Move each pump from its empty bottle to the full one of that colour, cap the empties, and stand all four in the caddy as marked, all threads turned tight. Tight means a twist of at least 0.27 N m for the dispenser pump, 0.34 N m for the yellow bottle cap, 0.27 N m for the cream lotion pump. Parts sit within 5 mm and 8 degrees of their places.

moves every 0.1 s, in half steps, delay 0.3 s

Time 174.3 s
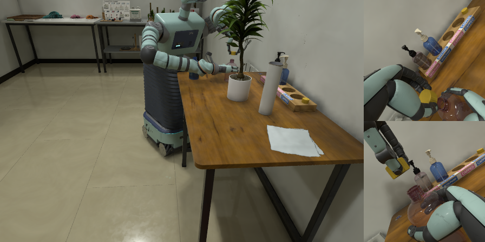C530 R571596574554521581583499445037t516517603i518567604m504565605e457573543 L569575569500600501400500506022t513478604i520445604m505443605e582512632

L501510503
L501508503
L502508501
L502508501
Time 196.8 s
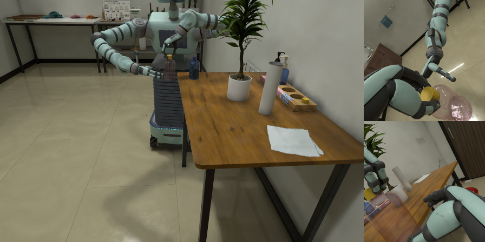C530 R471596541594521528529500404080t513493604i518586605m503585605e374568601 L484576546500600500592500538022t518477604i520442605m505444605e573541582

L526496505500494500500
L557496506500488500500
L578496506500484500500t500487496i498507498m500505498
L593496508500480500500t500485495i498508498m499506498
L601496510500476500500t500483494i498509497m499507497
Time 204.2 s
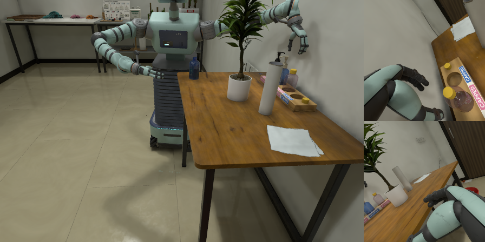C530 R472596541594521529529500404080t513493604i518586605m503585605e374568601 L633558532500600500455500589049t514491604i520430605m505430605e608535623

L494526537
L494520528
L497510516
hold
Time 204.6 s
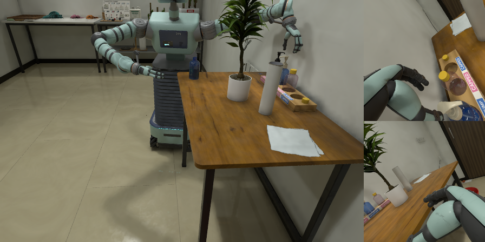C530 R472596541594521529529500404080t513493604i518586605m503585605e374568601 L632563542501600500453500588050t513492605i520429605m505430605e612533636

hold
L497496501500498500500
hold
hold
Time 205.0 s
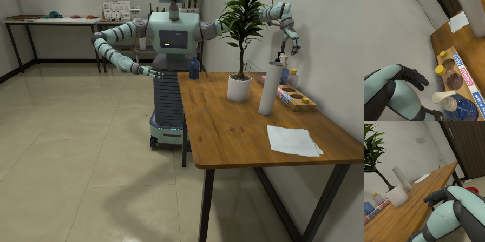C530 R472596541594521529529500404080t513493604i518586605m503585605e374568601 L632565544500600500453500588050t513492605i520429605m505430605e612533638

hold
hold
L498496504
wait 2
L498516499
L495536496
L495544498
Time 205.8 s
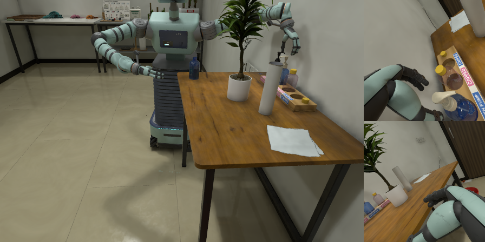C530 R472596541594521529529500404080t513493604i518586605m503585605e374568601 L632565544500600500452500588050t513492605i520429605m505430605e612533638

L497542501t500497500i500503500m500503500
L498536504t500495500i500505500m500505500
L498530504t500493500i500507500m500507500
L499522502t500489500i500511500m500511500
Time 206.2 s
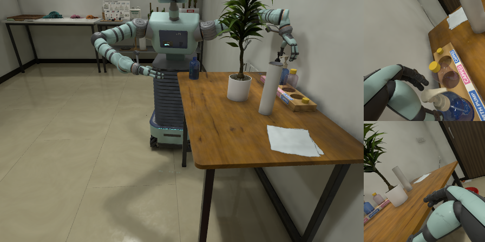C530 R472596541594521529529500404080t513493604i518586605m503585605e374568601 L631575543500600500452500588049t513492605i520430605m505430605e612533638

L499516502t500489500i500512500m500512500
L497506503t500489500i500512500m500512500
L497498503t500491500i500506500m500506500
Lt500496499i499503499m500501499
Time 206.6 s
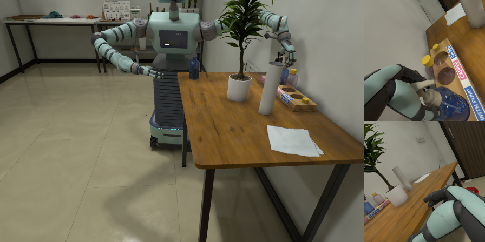C530 R472596541594521529529500404080t513493604i518586605m503585605e374568601 L631581543500600500452500588027t513481605i520442606m505442606e612534638

L499498502t501487496i499506498m500505497
Lt502479492i498510496m500509495
L499492502t502478492i498511496
L499470502t502479493m499509496
L498444504
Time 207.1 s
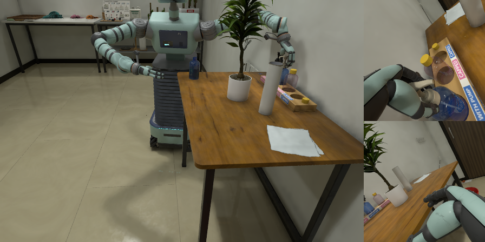C530 R472596541594521529529500404080t513493604i518586605m503585605e374568601 L631581543500600500452500588022t513479605i520444606m505445605e612534638

L497424503500504500500
L492416503500508500500
L462432512500514500500
L427454522500520500500
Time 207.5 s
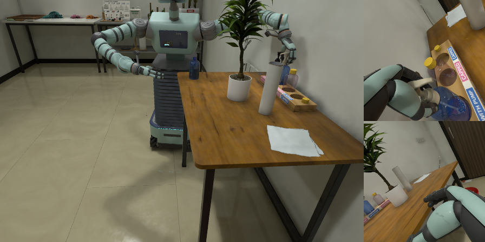C530 R472596541594521529529500404080t513493604i518586605m503585605e374568601 L631573543500600500453500588021t513478604i520444605m505445605e612533638

L407474527500524500500e503498519
L399488530500524500500e503502519
L397496529500524500500
L397498529502524501500
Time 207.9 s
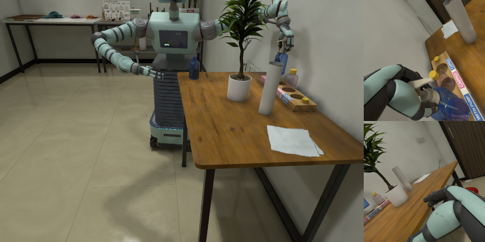C530 R472596541594521529529500404080t513493604i518586605m503585605e374568601 L620561546500600500464500593021t513478604i520444605m504445605e612532642

L397498529501526503500
L397498531501526503500
L397498531501524503500
L397498529501524503500
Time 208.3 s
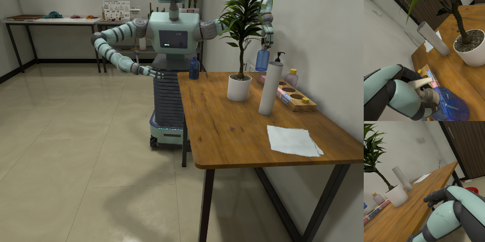C530 R472596541594521529529500404080t513493604i518586605m503585605e374568601 L598560552501600500482500598021t513478604i520444605m504445605e612531647

L396498526502524501500
L396498522502524501500
L395498510501526503500
L395498495501526503500
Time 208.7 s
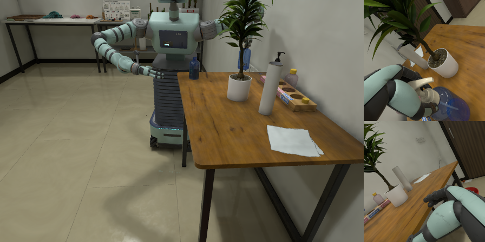C530 R472596541594521529529500404080t513493604i518586605m503585605e374568601 L576560558501600500500500600021t513478604i520444605m504445605e612531645

L401498476501524503500e481506406
L406498460499524502500
L407498454500524500500
L407500452499524502500
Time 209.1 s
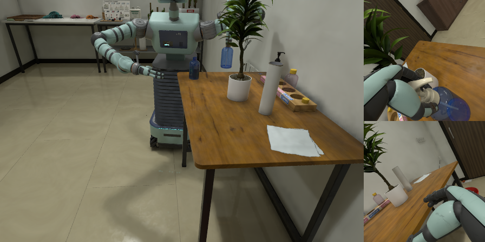C530 R472596541594521529529500404080t513493604i518586605m503585605e374568601 L553561558501600500519500598021t513478604i520444605m504445605e610532629

L405502458499524502500
L403504468497524501500
L400508479497524501500
L400512488499524502500
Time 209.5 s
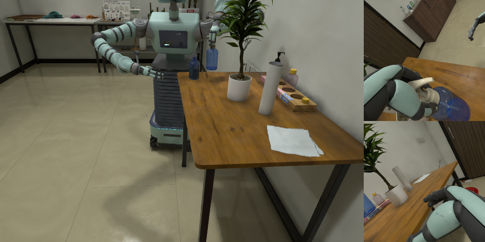C530 R472596541594521529529500404080t513493604i518586605m503585605e374568601 L533561548500600501537499593021t513478604i520444605m504445605e600533608

L403514496499522502500
L408514501499522502500t501480494
L416512502499520502500
L427510502497516501500
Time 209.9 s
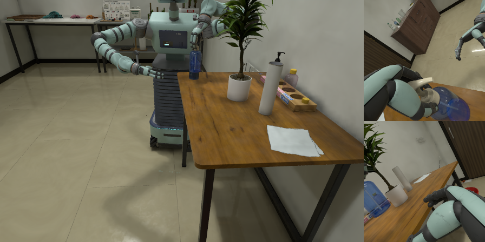C530 R471596541594521529529500404080t513493604i518586605m503585605e374568601 L511563543501600501553499585021t513478604i520444605m504445605e587535593

L437508503497514501500
L446506502499514502500
L455506502499512502500
L466504502499508502500
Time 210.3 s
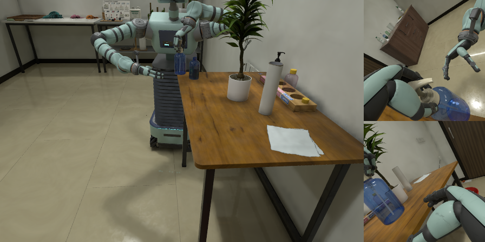C530 R471596541594521529529500404080t513493604i518586605m503585605e374568601 L493566543501600500564499576021t512478604i520444605m504445605e575537585

L481500503
hold
hold
L501496503
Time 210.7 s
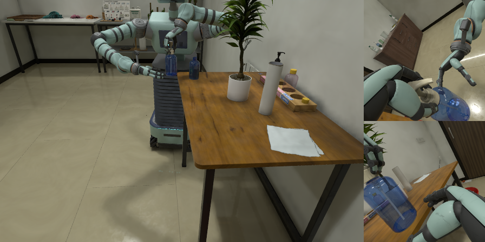C530 R471596541594521529529500404080t513493604i518586605m503585605e374568601 L484568543500600500570500571021t512478604i520445605m504445605e570539581

hold
hold
L503498503
hold
hold
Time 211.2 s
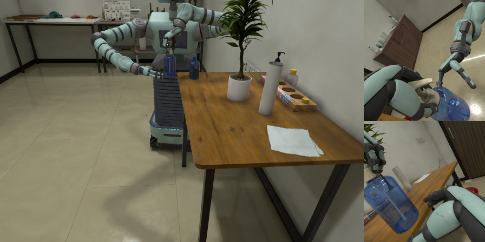C530 R471596541594521529529500404080t513493604i518586605m503585605e374568601 L483568543500600500570500571021t512478604i520445605m504445605e570539581

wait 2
B500500501
B500500503
B500499505
B501499507
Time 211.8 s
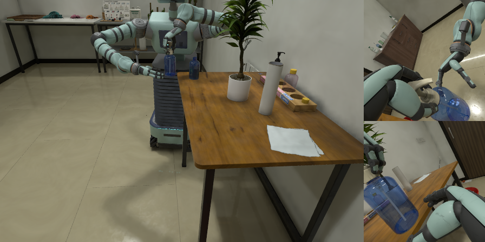C530 R471596541594521529529500404080t513493604i518586605m503585605e374568601 L484568543500600500570500572021t512478604i520445605m504445605e570539582

B501499509
B501499510
B501499512
B500498513
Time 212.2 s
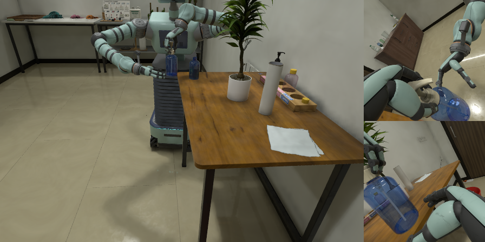C530 R474596541593521531531500405080t513493604i518586605m503585605e376568598 L487568543500600500568500573021t512478604i520445605m504445605e572539583

B500498514
B501498515
B501498515
B501498516
